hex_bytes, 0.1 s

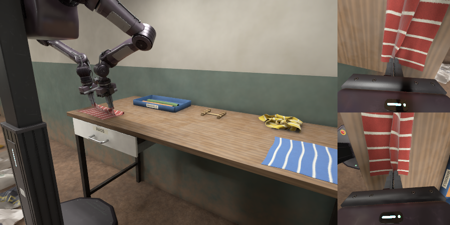R -336 287 1116, 12 98 16, 55 -20 81, 2. L -498 305 1271, 11 98 17, -54 20 -82, 2. Base. Camera 1202, 0 28 96, 100 0 0

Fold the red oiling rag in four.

8047E0813800800800FFF7F980C80B800800800FFF800800800
